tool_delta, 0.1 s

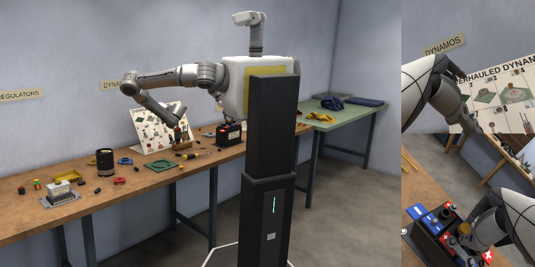R 197 574 2102, 0 100 0, 87 0 -49, 8, tips 16 33 134, 17 67 135, 7 47 73, -11 45 64. L -267 498 1954, -38 69 62, 67 67 -34, 73, tips 9 10 133, 17 -110 135, 7 -47 80, -11 -44 71. Base. Camera 1538, 0 30 95, 100 -1 0

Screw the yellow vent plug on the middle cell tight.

R503500500500499562492t502520494i503482494m500500497r500501497 L500500500500500500499t500499500i500498500m500500500r500500499 B500500500
